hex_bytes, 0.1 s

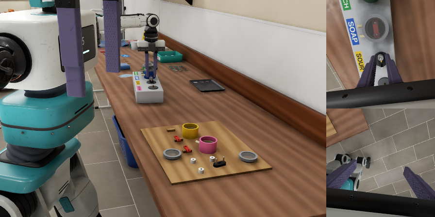R -101 140 515, 0 100 0, -23 0 -97, 128. L -53 431 1618, 0 100 0, 99 0 13, 24. Base. Camera 531, 0 35 94, 100 -1 0

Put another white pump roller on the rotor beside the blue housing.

80080080080080080000078D814743800800800C71800800800
